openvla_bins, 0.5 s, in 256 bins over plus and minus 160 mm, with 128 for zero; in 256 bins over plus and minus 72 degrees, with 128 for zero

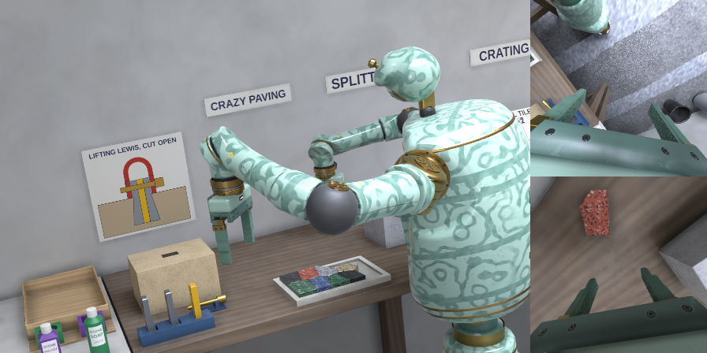R 208 113 2324, 14 96 24, 98 -10 -17, 76. L -56 146 1490, 14 96 25, -36 28 -89, 110. Base. Camera 1608, -14 -96 -25

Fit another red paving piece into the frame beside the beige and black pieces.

125 125 206 130 146 133 176 128 128 128 128 128 128 255 128 128 128
